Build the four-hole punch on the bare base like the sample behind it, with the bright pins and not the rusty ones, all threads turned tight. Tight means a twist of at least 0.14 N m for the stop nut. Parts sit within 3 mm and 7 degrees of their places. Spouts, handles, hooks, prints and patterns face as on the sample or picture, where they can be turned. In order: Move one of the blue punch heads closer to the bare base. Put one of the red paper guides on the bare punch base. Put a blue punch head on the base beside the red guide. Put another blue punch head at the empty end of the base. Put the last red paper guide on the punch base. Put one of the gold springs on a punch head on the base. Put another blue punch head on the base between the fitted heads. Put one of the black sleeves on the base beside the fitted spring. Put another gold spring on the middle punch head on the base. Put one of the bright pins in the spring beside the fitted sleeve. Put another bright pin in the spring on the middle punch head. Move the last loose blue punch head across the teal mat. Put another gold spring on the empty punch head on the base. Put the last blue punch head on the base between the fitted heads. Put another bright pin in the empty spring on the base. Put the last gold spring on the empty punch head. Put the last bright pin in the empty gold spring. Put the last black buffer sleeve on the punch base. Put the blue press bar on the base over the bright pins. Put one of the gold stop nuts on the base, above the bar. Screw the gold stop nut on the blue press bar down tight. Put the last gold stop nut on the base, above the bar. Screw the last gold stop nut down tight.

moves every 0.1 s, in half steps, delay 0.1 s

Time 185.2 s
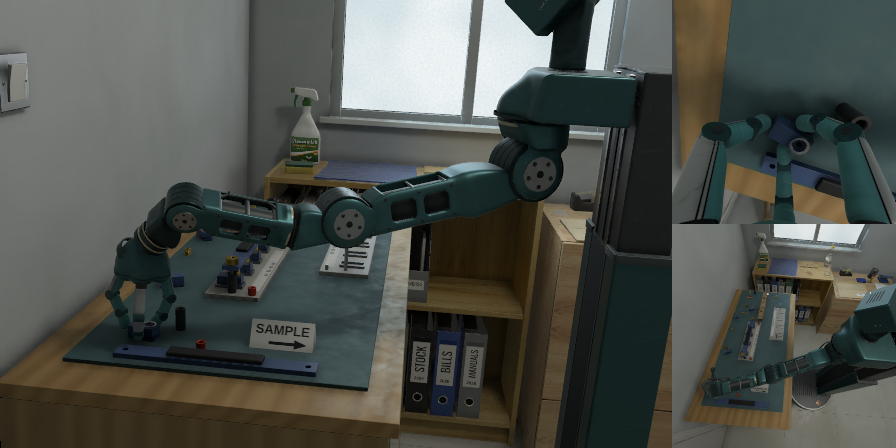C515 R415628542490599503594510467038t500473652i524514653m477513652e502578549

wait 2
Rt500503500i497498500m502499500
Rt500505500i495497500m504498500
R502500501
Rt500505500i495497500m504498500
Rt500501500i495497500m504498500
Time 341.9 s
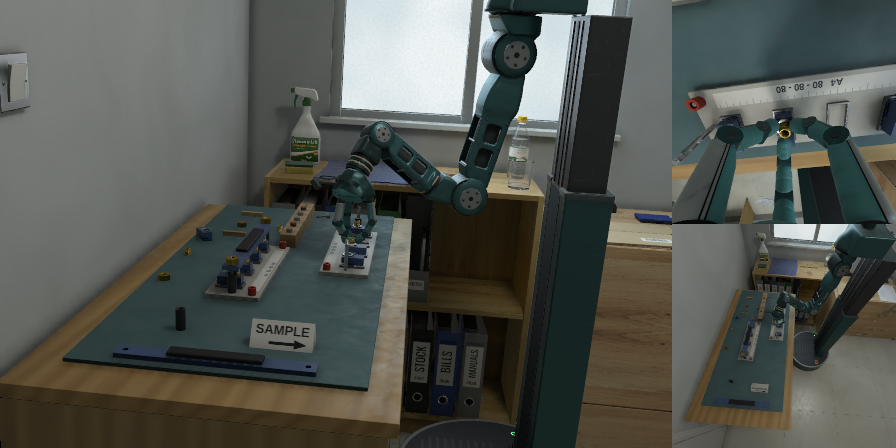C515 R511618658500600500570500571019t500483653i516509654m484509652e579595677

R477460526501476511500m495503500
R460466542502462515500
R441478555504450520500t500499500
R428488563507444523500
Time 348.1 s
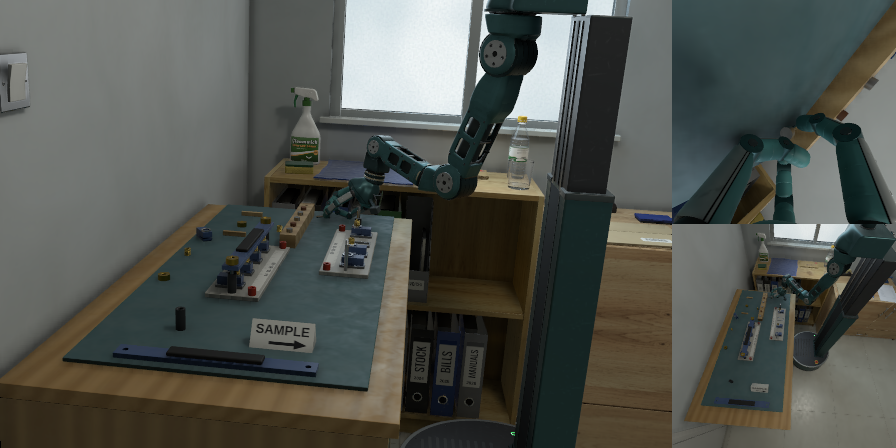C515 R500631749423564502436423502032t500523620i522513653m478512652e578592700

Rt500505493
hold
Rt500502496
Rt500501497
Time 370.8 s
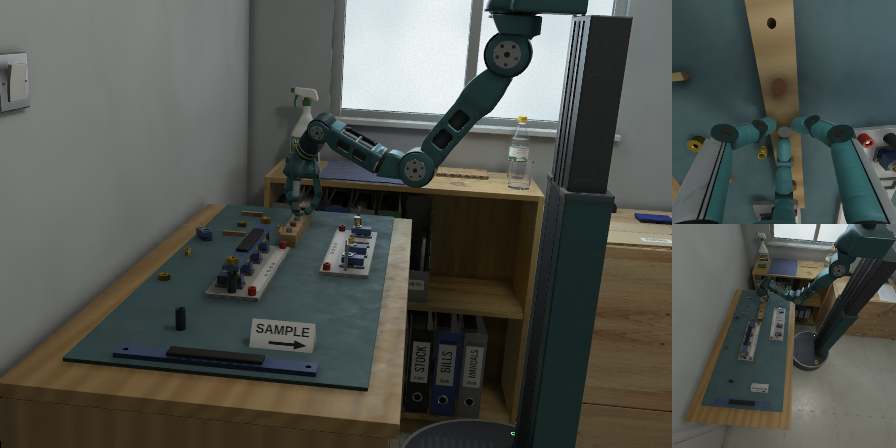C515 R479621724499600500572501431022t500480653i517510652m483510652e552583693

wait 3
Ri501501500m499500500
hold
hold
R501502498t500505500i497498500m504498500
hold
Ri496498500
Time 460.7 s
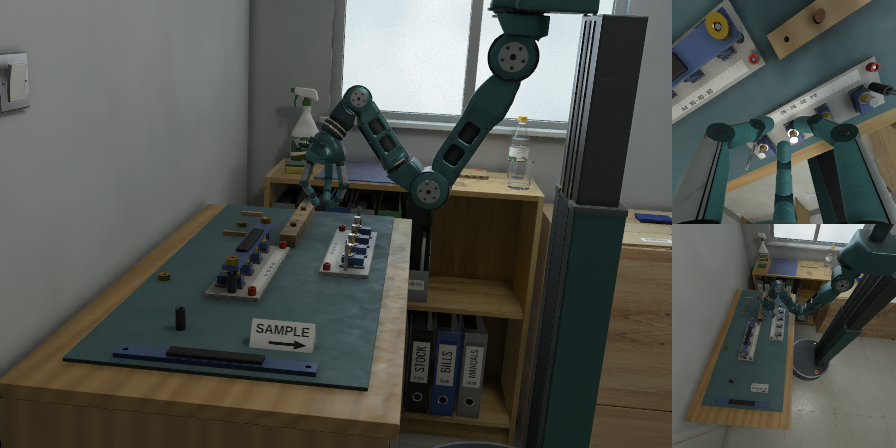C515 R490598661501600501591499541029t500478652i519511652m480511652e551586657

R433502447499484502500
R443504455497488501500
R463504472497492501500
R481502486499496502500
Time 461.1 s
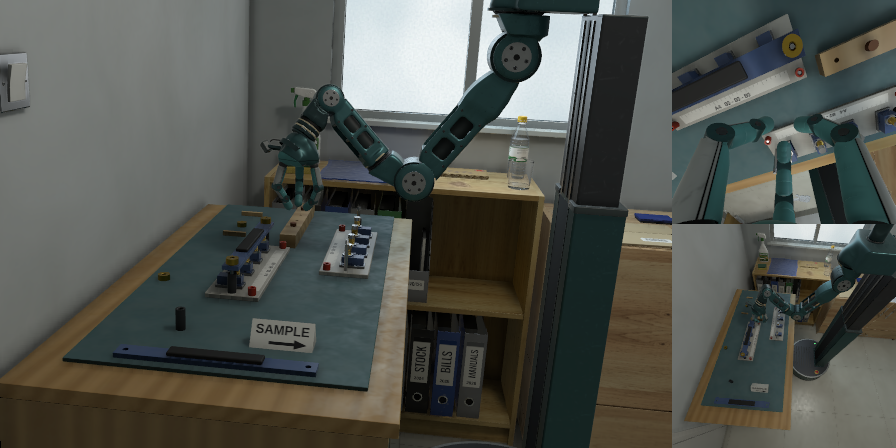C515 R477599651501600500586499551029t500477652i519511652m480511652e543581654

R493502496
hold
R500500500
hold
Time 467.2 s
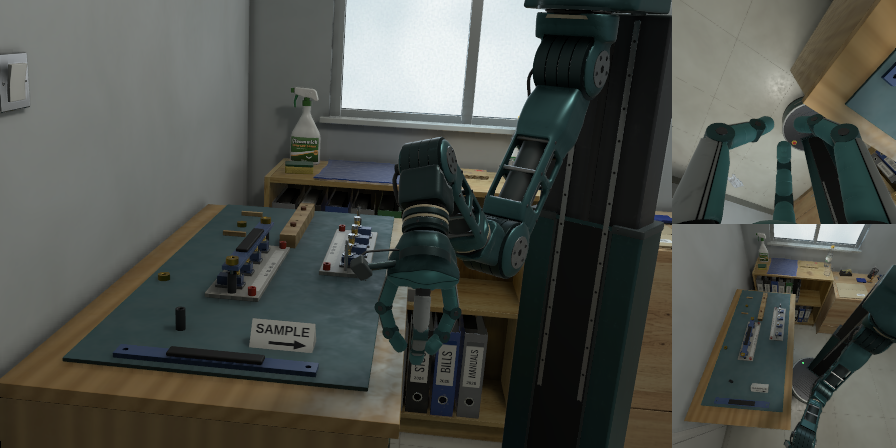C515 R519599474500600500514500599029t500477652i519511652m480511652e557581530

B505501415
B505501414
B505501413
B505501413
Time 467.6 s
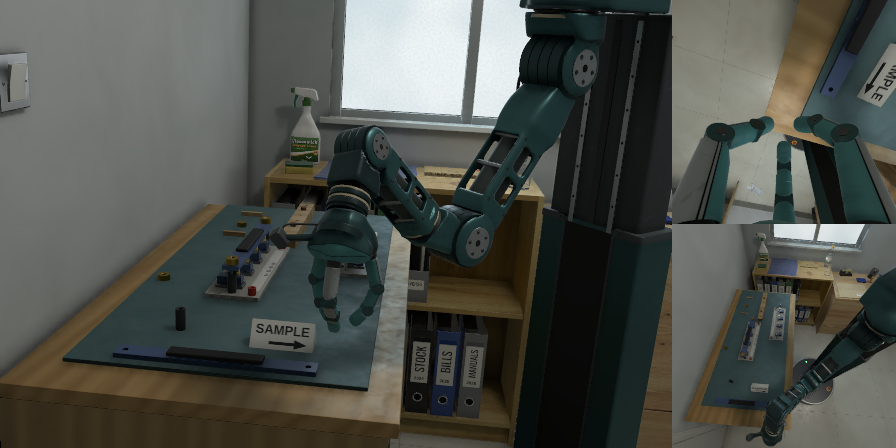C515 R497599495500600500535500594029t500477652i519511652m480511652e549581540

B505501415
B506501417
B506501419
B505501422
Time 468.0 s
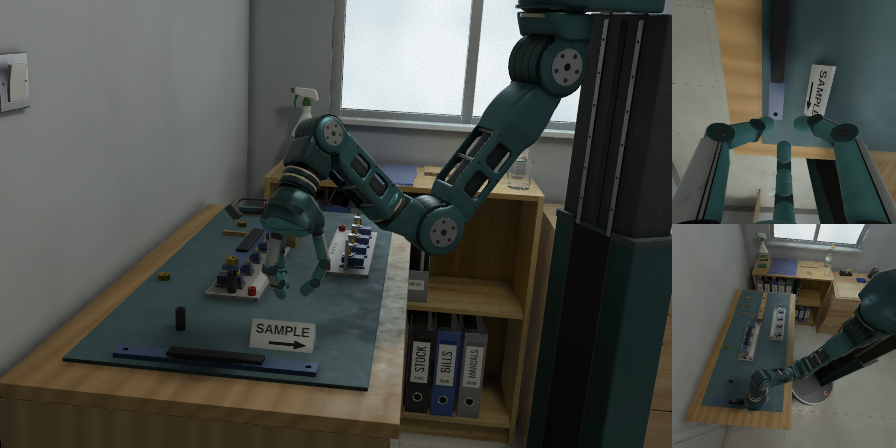C515 R478599528500600500559500581029t500477652i519511652m480511652e538581559

B505501426
B505501433
B504501438
R501500498 B504501444
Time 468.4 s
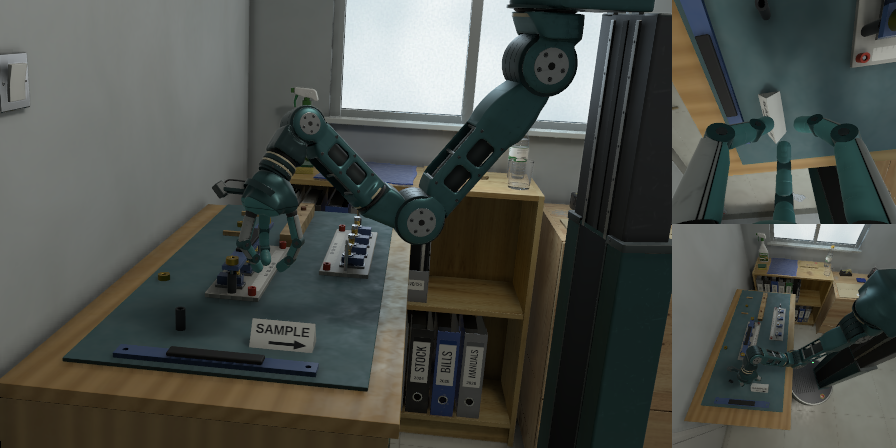C515 R469599555500600500575500566029t500477652i519511652m480511652e535581572

B504501452
B504502460
B503502467
R501500498 B502502475
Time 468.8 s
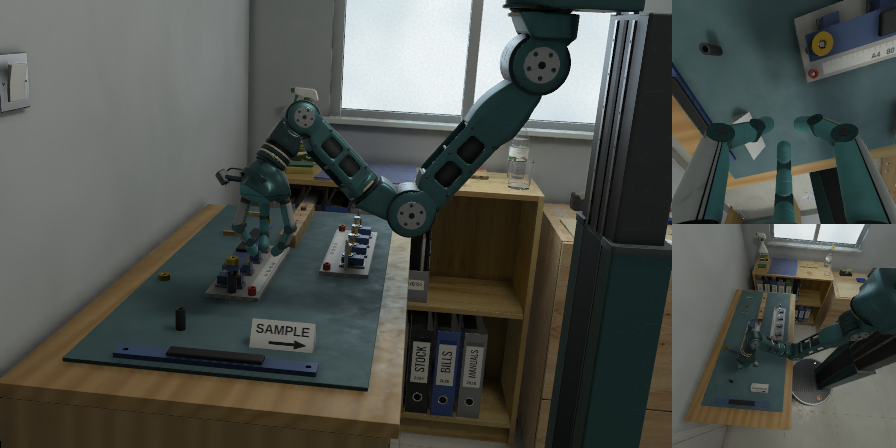C515 R466599574500600500583500556029t500477652i519511652m480511652e534581581

B501502483
R501500496 B501502493
hold
hold
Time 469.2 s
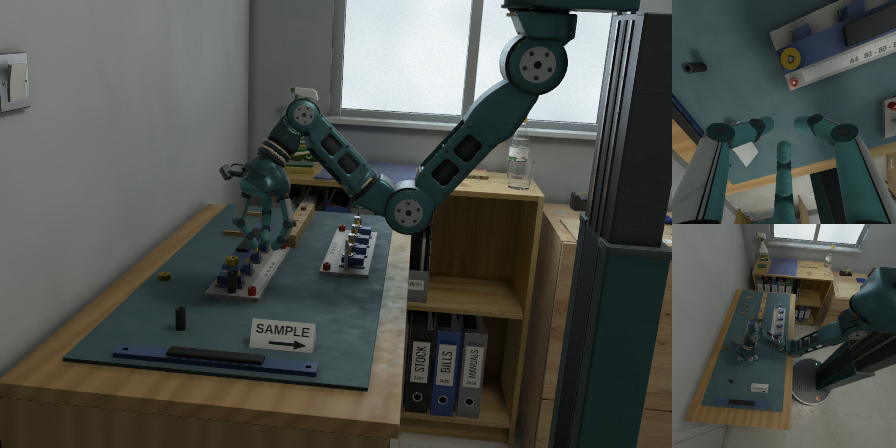C515 R466599580500600500585500552029t500477652i519511652m480511652e534581583

hold
hold
hold
R500496500 B500500500
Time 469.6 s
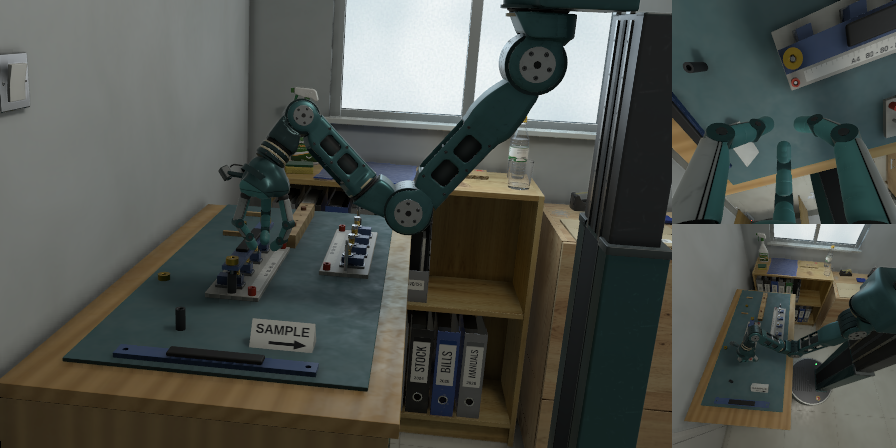C515 R466599579500600500585500552029t500477652i519511652m480511652e534581583

R499490497
R490484493
R480482483
R462492469500502500500
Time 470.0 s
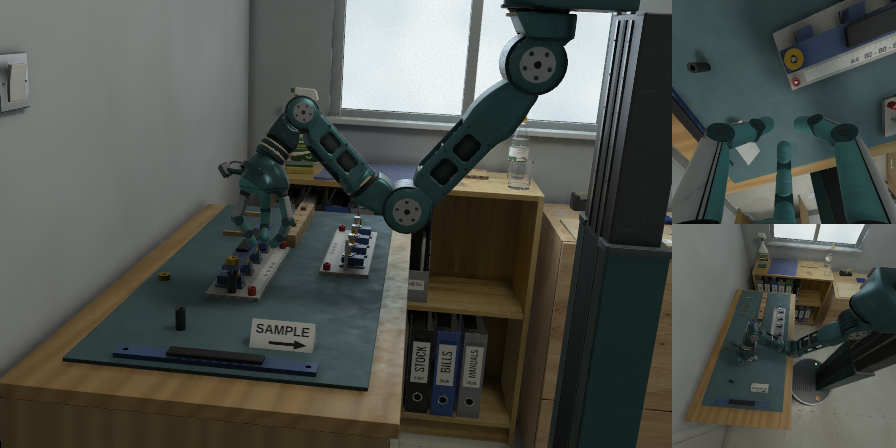C515 R465597578500600500585500552029t500477652i519511652m480511652e531579582

R444506457499502502500
R435520448499502502500
R431530445499504502500
R431536445499506504500
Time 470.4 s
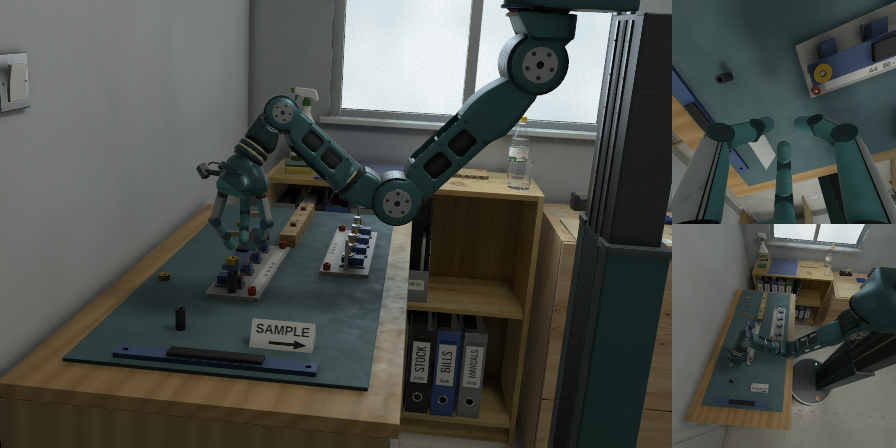C515 R453599569500600500586500551029t500477652i519511652m480511652e524574577

R433542445
R437546449499504504500
R440548450499506504500
R448546459
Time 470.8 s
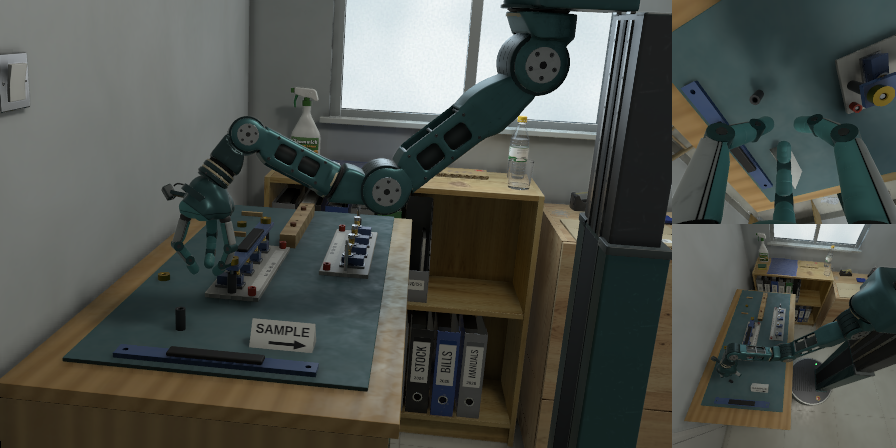C515 R439608557499600499588502548029t500477652i519511652m480511652e518566571

R460542467499504504500
R477530480
R490516493
R496506499
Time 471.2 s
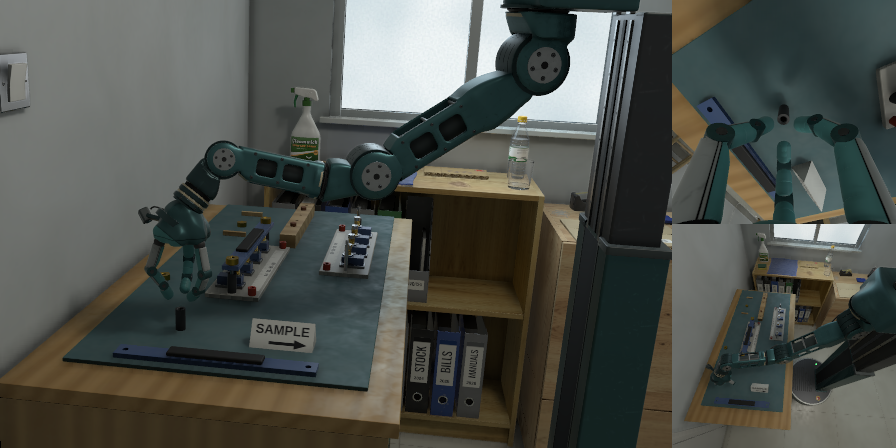C515 R431616551497600499589503546029t500477652i519511652m480511652e514561569

hold
hold
R499510502
R501522503498500499500
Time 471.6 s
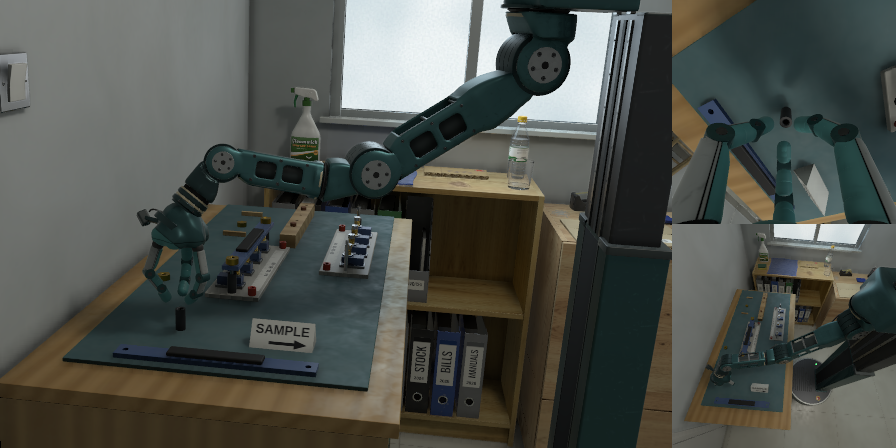C515 R431616551497600499589503546029t500477652i519511652m480511652e514561569

R503530503
R501532503
R501526503
R500514500
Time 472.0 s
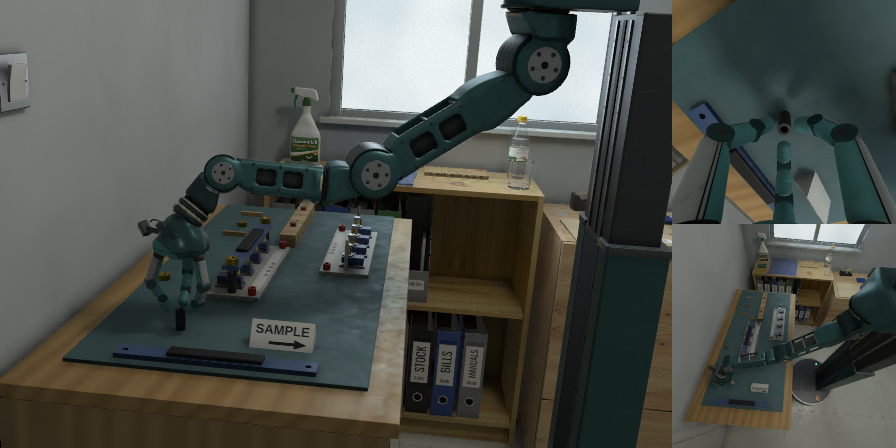C515 R431623551497600498589503546029t500477652i519511652m480511652e514561569

R500506500
hold
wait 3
Rt500504500i497498500m504498500
hold
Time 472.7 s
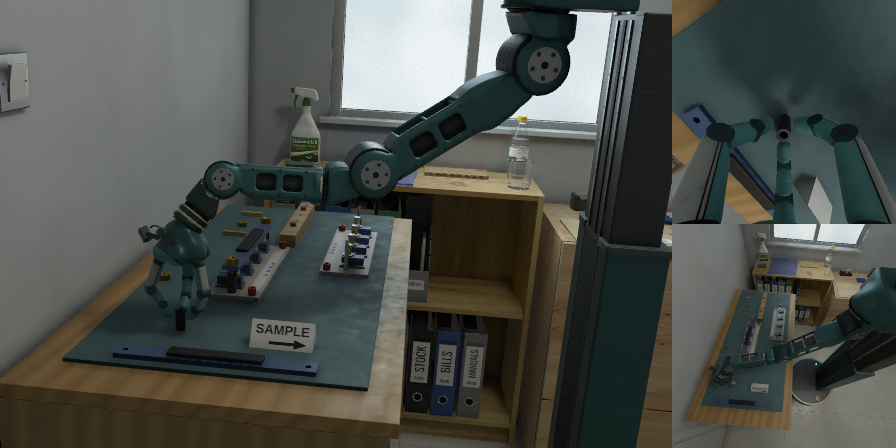C515 R431624552497600498589503546029t500478652i519511652m480511652e514561569

Rt500504500i496498500m504498500
Rt500504500i496498500m504497500
Rt500504500i496498500m504498500
Rt500504500i496498500m504497500
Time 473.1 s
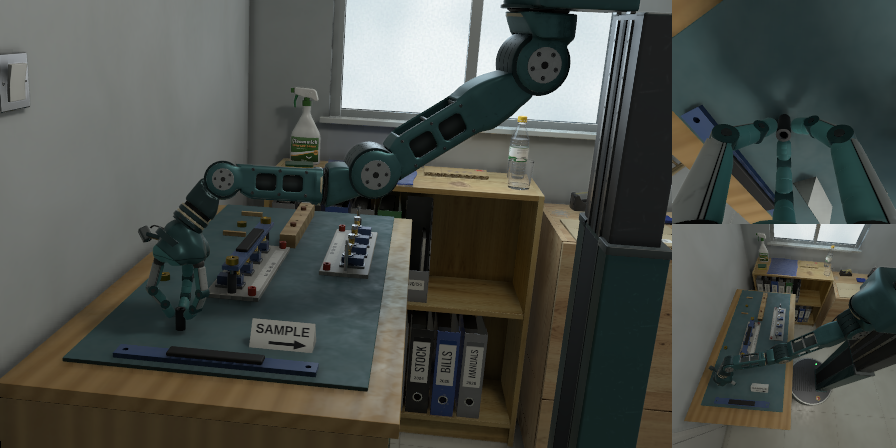C515 R431624552497600498589503546018t500483652i515509652m485509653e514561569

Rt500504500i496498500m505497500
Rt500502499i498499499m503498498
Rt500503498i496498497m504497497
hold
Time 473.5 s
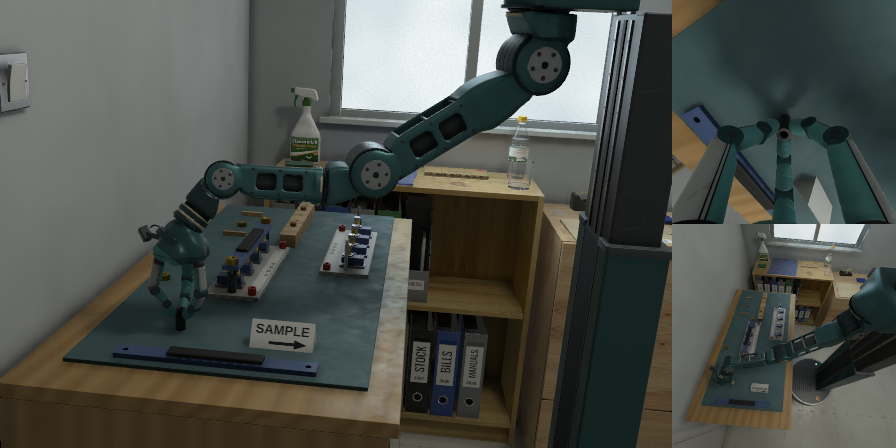C515 R431624552497600498589503546014t500485653i514508652m487508653e514561569

R499498497
R501494498i497498499
R501482503
R506468508
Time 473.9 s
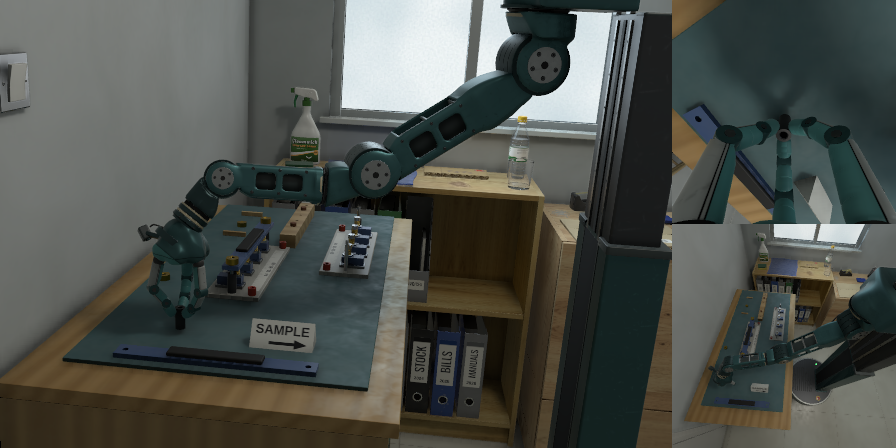C515 R431622551497600498589503546014t500485652i514508652m487508652e514561569

R516458522500504500500
R534456540500508500500
R549458557500512500500
R561464572501514498500
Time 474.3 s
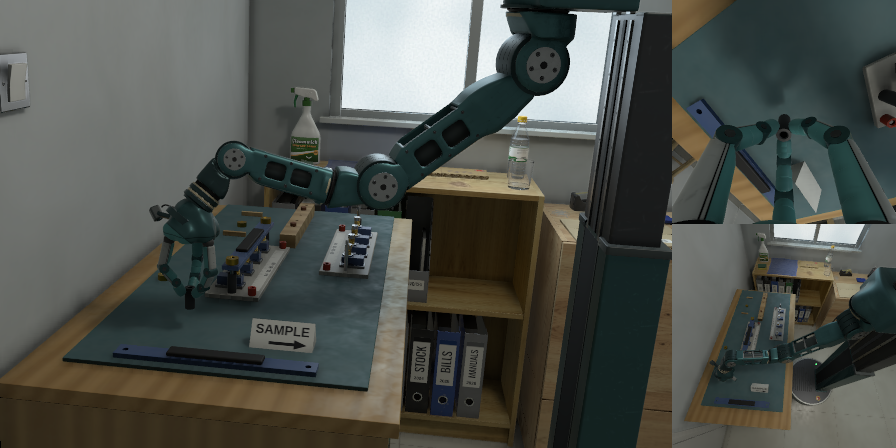C515 R438613559496600498591504541014t500485652i514508652m487508652e521569573

R569468580501516498500
R570472583501518498500
R573474582501518498500
R573474582501518498500
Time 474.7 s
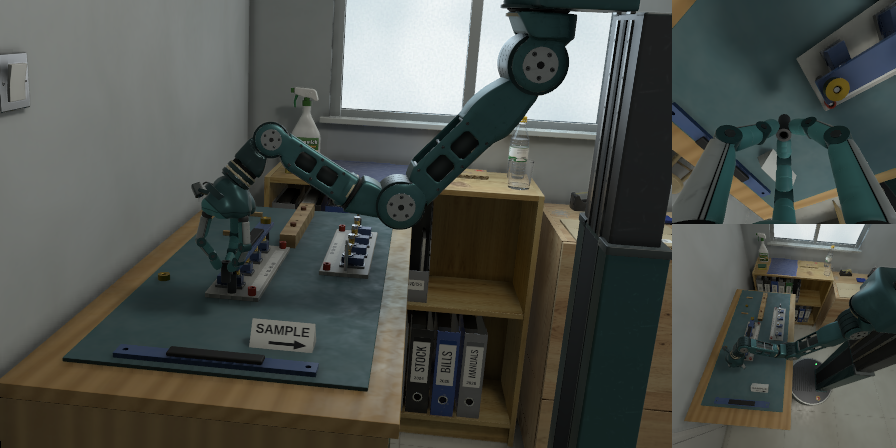C515 R453607576496600498596504529014t500485652i514508652m487508652e531579580

R573476582501520496500
R573480580501522496500
R576482578501524498500
R577484581501524498500
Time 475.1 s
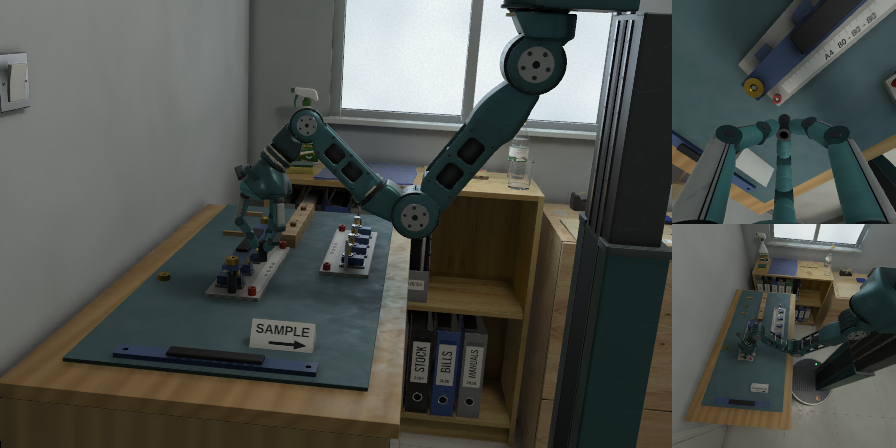C515 R469602593496600499599504513014t500485652i514508652m487508652e540585586

R575484580501524498500
R576486578501526498500
R578490577499528497500
R580492578499530496500
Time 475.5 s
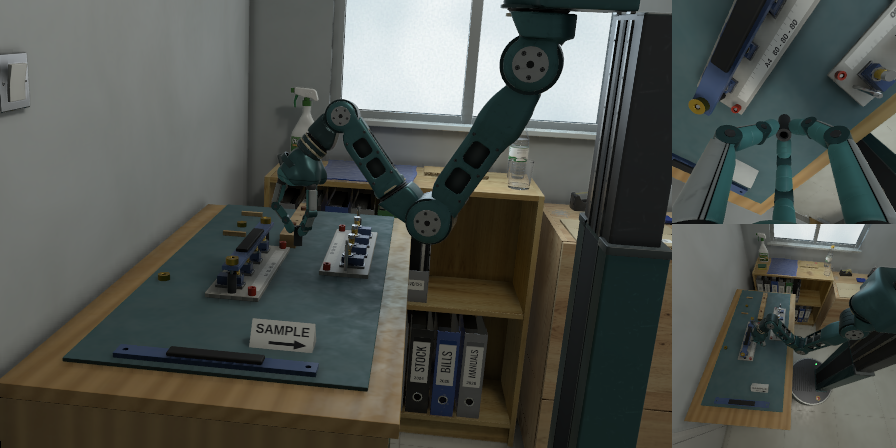C515 R484599608497600500600503497014t500485652i513508652m487508652e547588591

R578494577501530496500
R578496577501532498500
R571502568501528498500
R555510551501522498500
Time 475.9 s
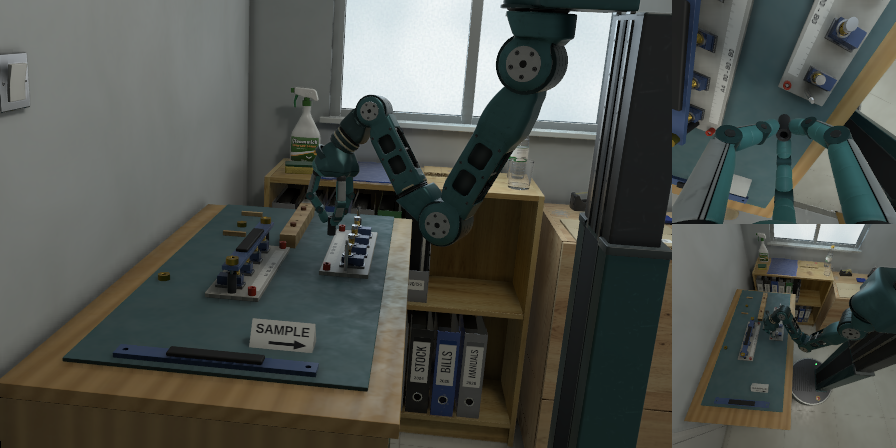C515 R503598626498600499596502472014t500485652i513508652m487508652e557591597

R535514534503516499500
R517512518
R506508506
R502504501500502500500
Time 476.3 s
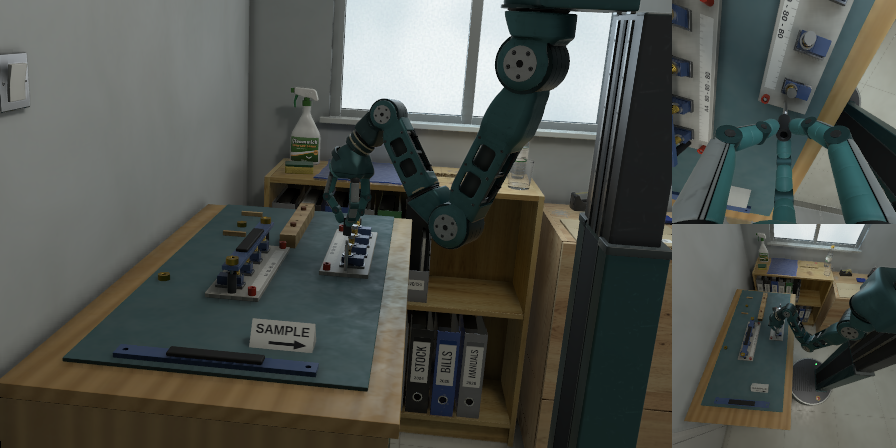C515 R508601631498600501594502465014t500485652i513508652m487508652e560592596

hold
R498500499500500500500i497497498m503498499
hold
hold
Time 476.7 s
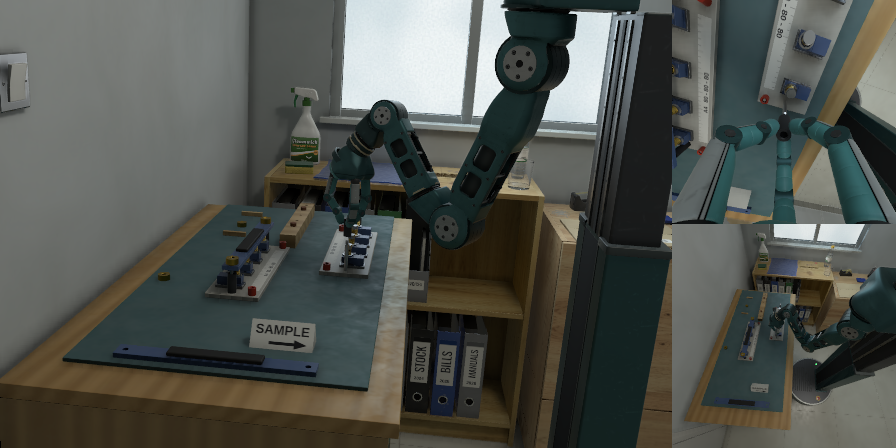C515 R508601631498600500594502465014t500485652i513508652m487508653e560592596

hold
R500502500502500501500
R502506501504500501500
R502512501
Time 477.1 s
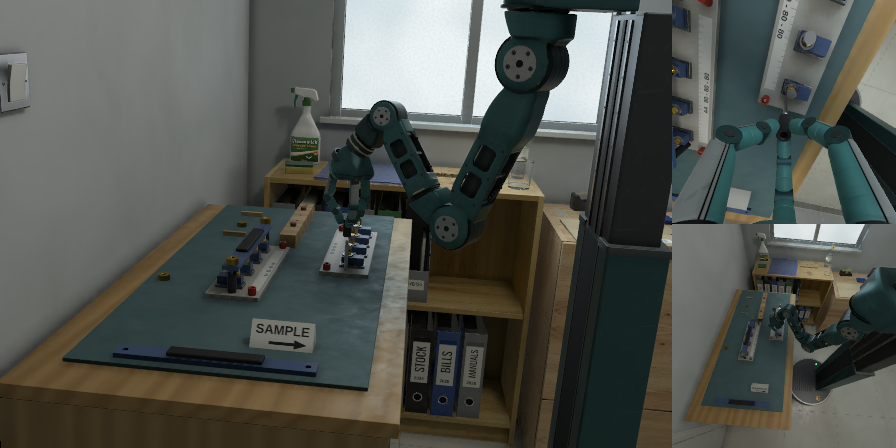C515 R508601631498600502594503465014t500485652i513508652m487508653e561592596

R500516500
R500526500
R500538500
R500550500
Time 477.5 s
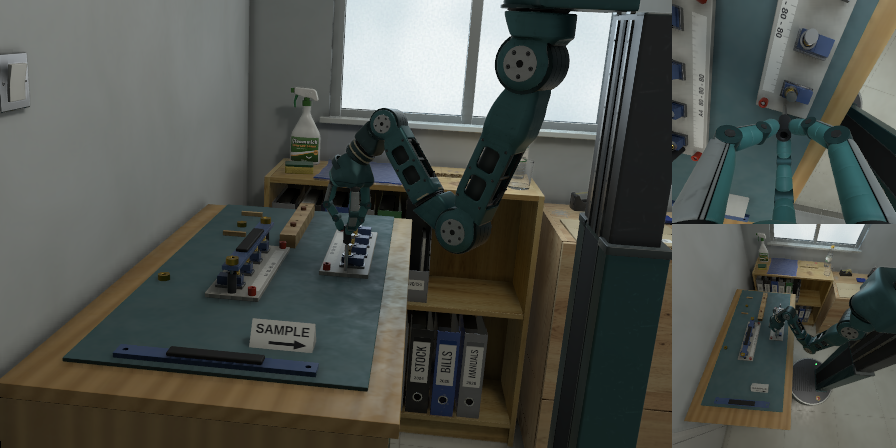C515 R508607631498600502594503465014t500485652i513508652m487508653e564594593

R500558500
R500554500
R500546500
R500532500
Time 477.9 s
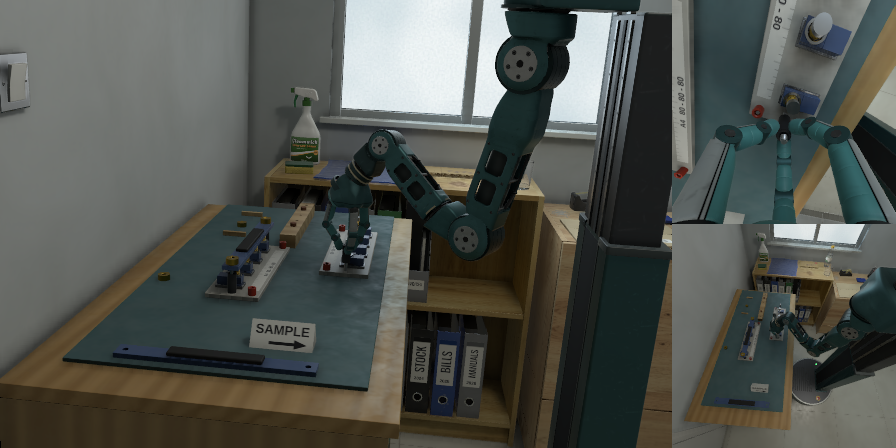C515 R508618631498600502594503465014t500485652i513508652m487508653e570595589

R500520500
hold
hold
R500500500
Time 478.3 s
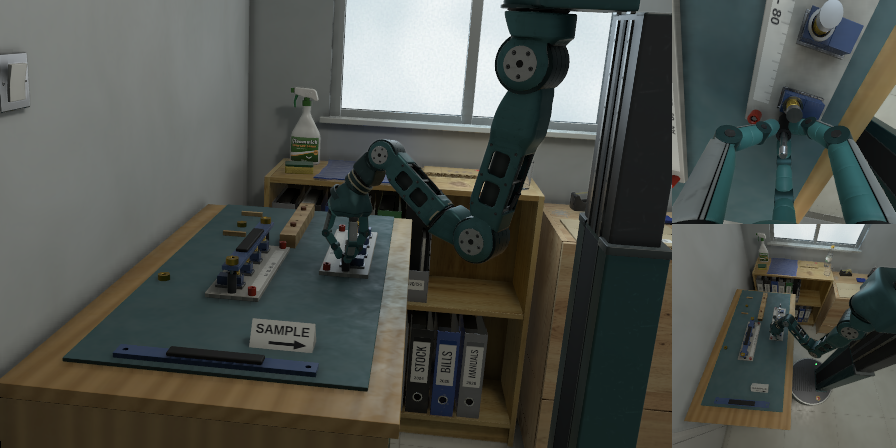C515 R508621631497600502594503465014t500485652i513508652m487508653e571596588

hold
Ri498497499m504497498
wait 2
Rt500501499i499499499m502499499
R499498502t500499500i499500500m500500501
Ri501500500m499501500
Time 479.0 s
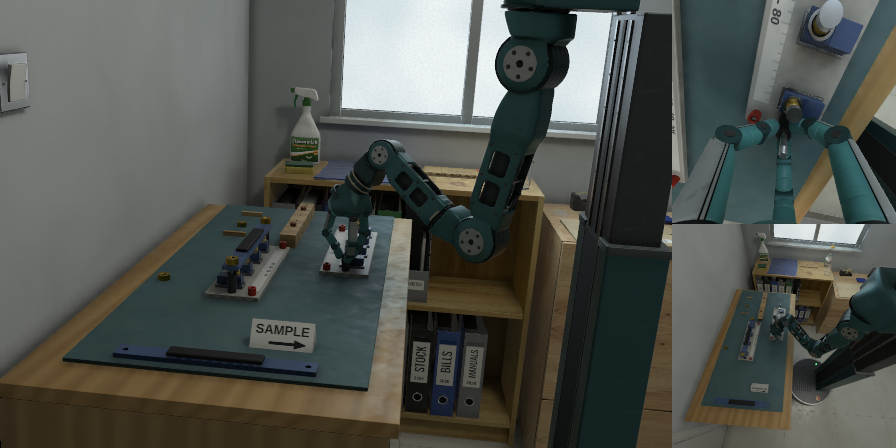C515 R508621631498600502594503465015t500484652i514508652m486508653e571596588

R500496500t500499500i501501500m498501500
R500492500t500498500i502501500m498501499
R500486500t500497500i503502500m498501500
R500470500t500491500i508504500m492504500
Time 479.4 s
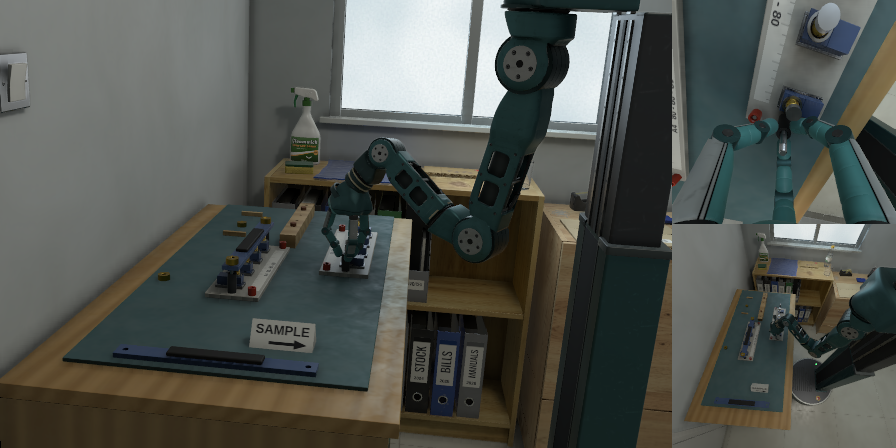C515 R508619631497600502594503465020t500482652i516509652m484509653e571596588

R499454497t500487500i512507500m488507500
R495444494500496500500t500483500i515509500m485509499
R490442484501490498500t500483500i516509500m484509499
R478454464501478498500t500487500m488507500
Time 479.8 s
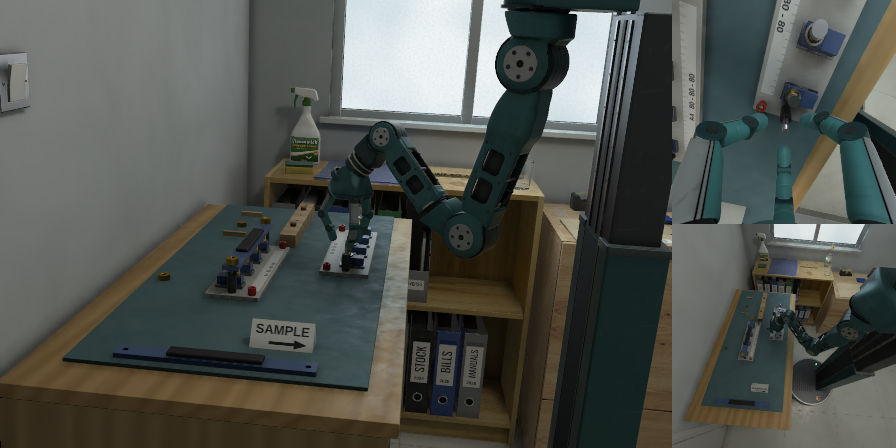C515 R507608629497600502595503468055t500464652i531518652m469518652e565594592

R464472441501466498500t500493500i507504500
R453488422501456498500
R448496412503448499500
R447502408503446497500
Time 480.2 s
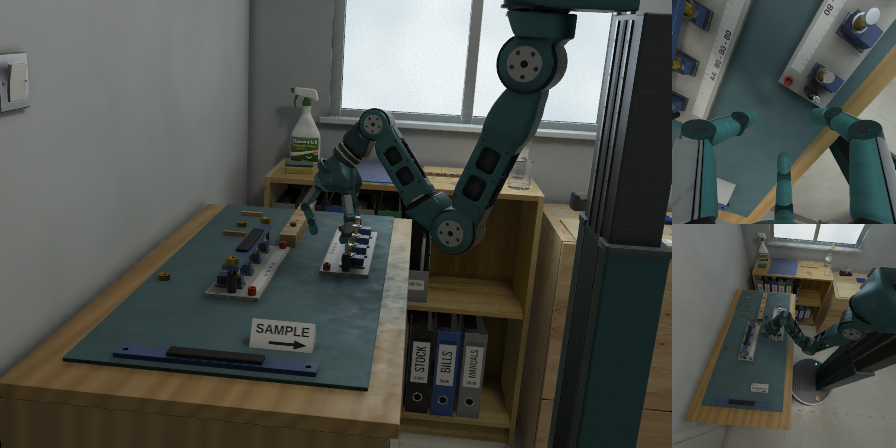C515 R497604614498600503600502499070t500457652i537522652m463522653e559593590

R446506405501448496500
R445508407501448498500
R447510408501450498500
R448510406501452498500
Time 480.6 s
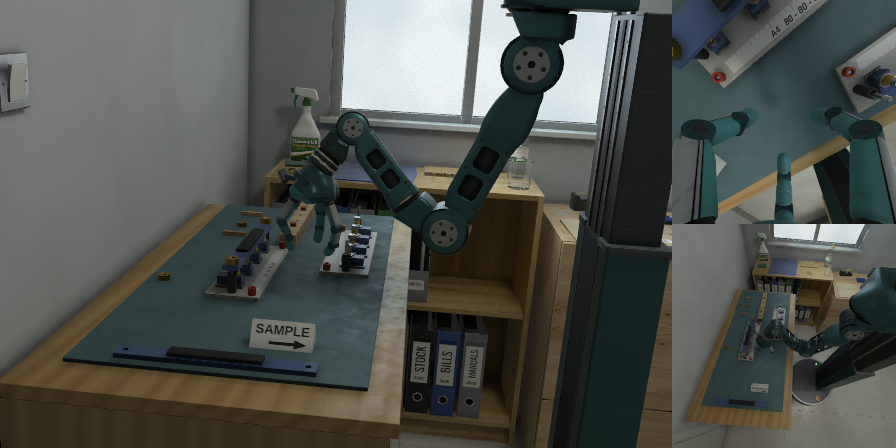C515 R486606594499600505593499537070t500457652i537522652m462522653e552591586

R450512405499452497500
R452512407499452497500
R452514407501454498500
R452516405501456498500
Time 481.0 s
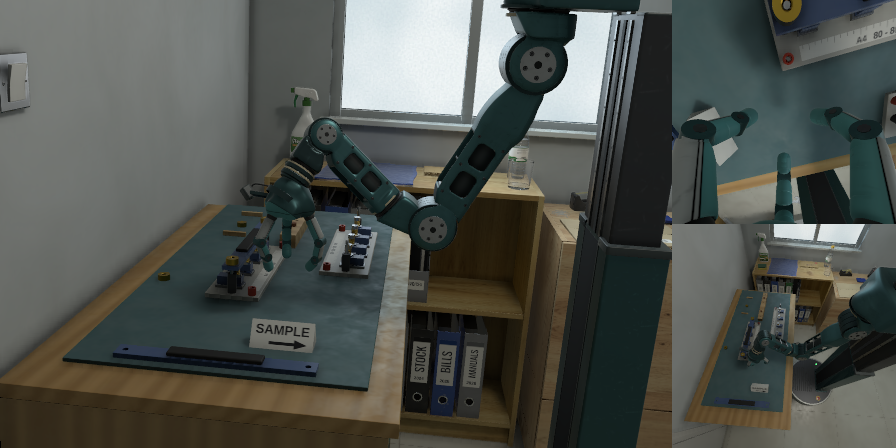C515 R475609573500600506574496567070t500457652i537522652m462522653e543587580

R453518403499458497500
R453516403499458497500
R454516406501460498500
R457518405500460500500
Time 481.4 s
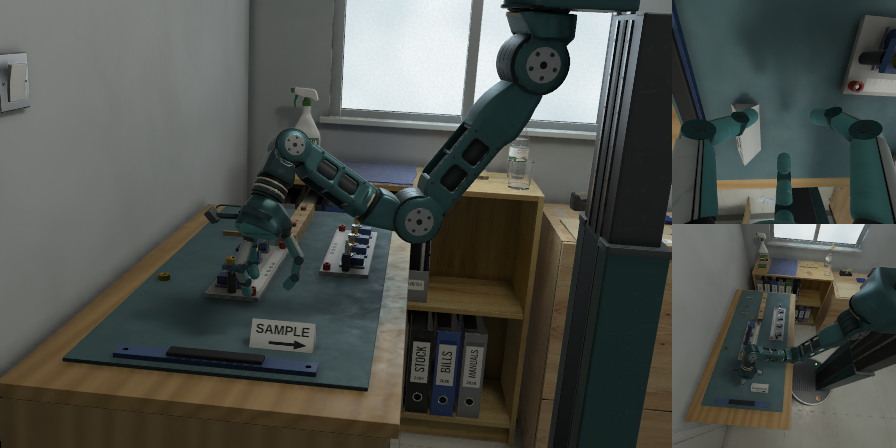C515 R465612553501600507550494587070t500457652i537522652m462522653e533580572

R457520405498462499500
R459524405499464497500
R461528410499466497500
R467532425501472498500
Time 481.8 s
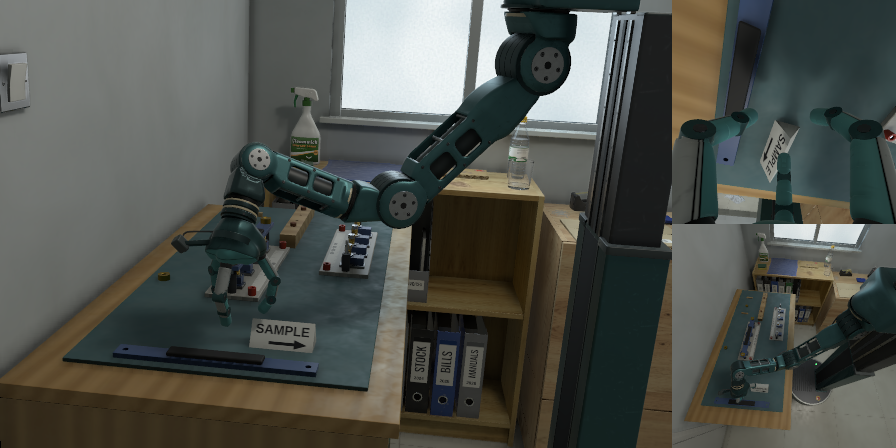C515 R456618532501600507524493597070t500457652i537522652m462522653e523570562

R474530442500478500500
R486522466497486501500
R493514487497494501500
R497506497
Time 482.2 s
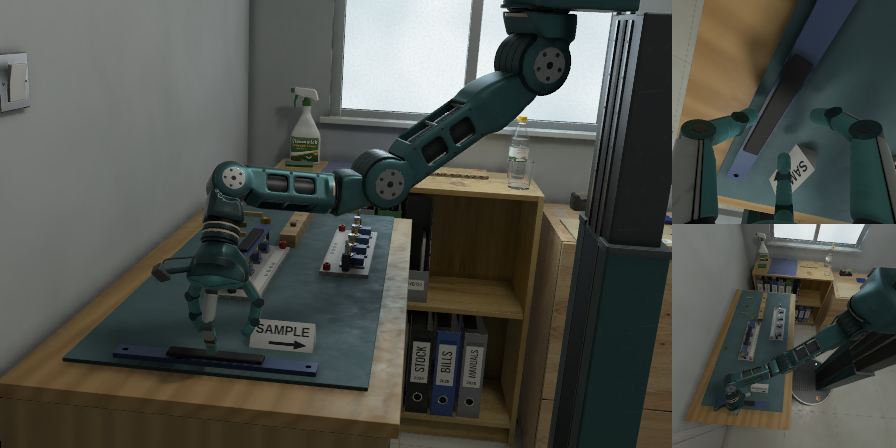C515 R453623524501600507513493599070t500457652i537522652m462522653e517562557

hold
R500500500
hold
hold
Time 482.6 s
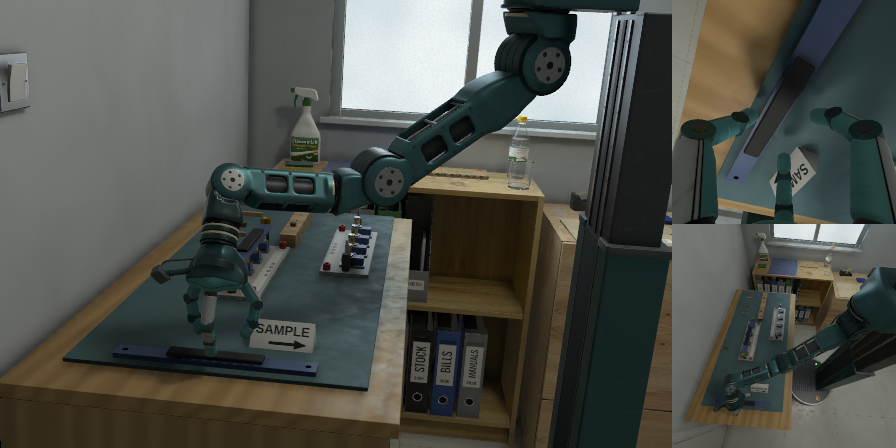C515 R452623524501600507513493599070t500457652i537522652m462522653e517561557

hold
R497510501
R496522501
R496530499
R496532499
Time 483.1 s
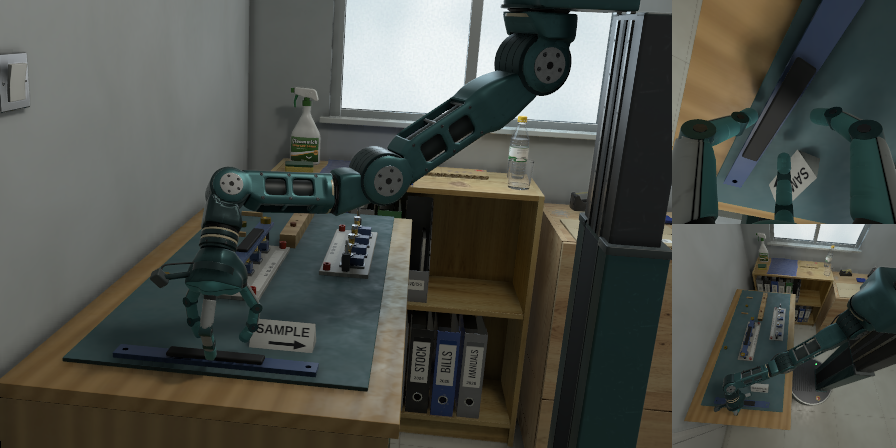C515 R452626524501600507513493599070t500457652i537522652m462522653e516560557

R498524499
R500512500500500500500
R501508503
hold
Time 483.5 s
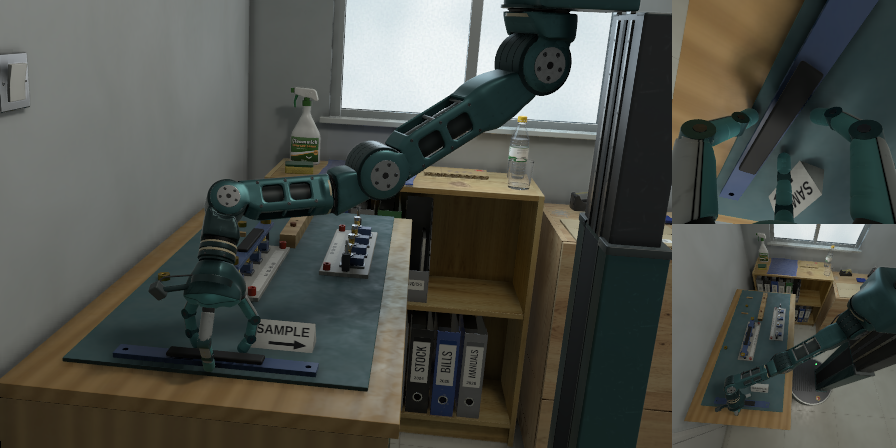C515 R451630523501600506513494599070t500457652i537522652m462522653e515558557

R501508503503500499500
Rt500499501
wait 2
R504508501
hold
